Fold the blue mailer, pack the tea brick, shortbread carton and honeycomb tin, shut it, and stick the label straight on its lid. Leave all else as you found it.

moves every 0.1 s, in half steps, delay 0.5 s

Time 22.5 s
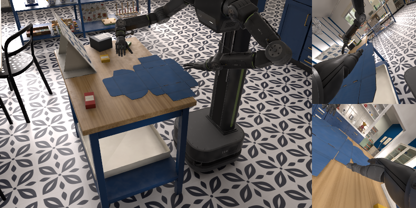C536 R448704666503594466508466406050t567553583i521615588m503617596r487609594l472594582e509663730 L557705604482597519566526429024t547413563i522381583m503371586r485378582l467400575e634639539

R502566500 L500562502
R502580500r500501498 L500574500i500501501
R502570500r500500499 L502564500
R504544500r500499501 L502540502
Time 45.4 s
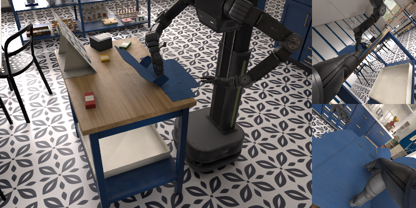C536 R504713627500600497530497405081t513491603i517589604m503590605r489590602l477588585e511669721 L580726602445582517578557474025t546413563i522379581m503372586r486382587l466397571e670651598

L456454515499500494500
R502520500 L484428502499500492500
L491418495499500492500
L478418486499502492500m501498498
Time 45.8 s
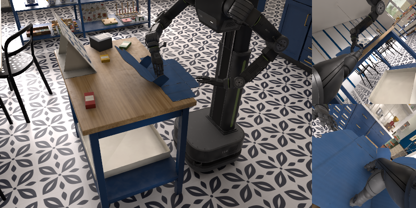C536 R504713627500600497530497405081t513491603i517589604m503590605r490590602l477588585e511669721 L572737619437577515574564481025t546413563i522379581m503372586r486381586l466397571e662662617

L461422480499504490500
L442432471497506488500r499495494l500500501
L427446464496508484500m500494493r498494492e425520261
L424470457496510484500r498493491l500500501e385518264
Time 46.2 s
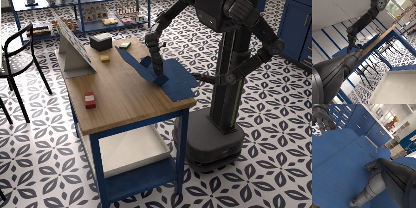C536 R504713627500600497530497405081t513491603i517589604m504590605r489590602l477588585e511669721 L562732624439578514576562482024t546413563i522379581m503373588r486381586l466397571e661664617

Rm501500501 L426496454494510483500r497492490e370512308
Rm502500501 L432522454494512483500m500501501r496493490e377508364
L436542457494512485500r495495491l500499498e387506401
Rm502499501 L454542465495510489500r495496493
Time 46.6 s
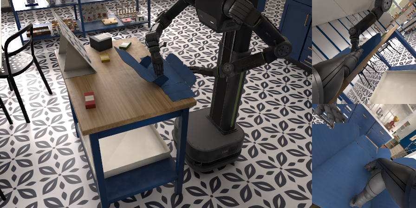C536 R504713627500600497530498405081t512491603i517589604m503590605r490590602l477588585e511669721 L558720621445582514580557479023t546413563i522379581m504374589r487384589l466397571e663661598

L471528475497506492500r495500497
Lm499501502r494502500l499500500
L491514491r494502502
Rm504498502 Lm497503504r493502503l497501501
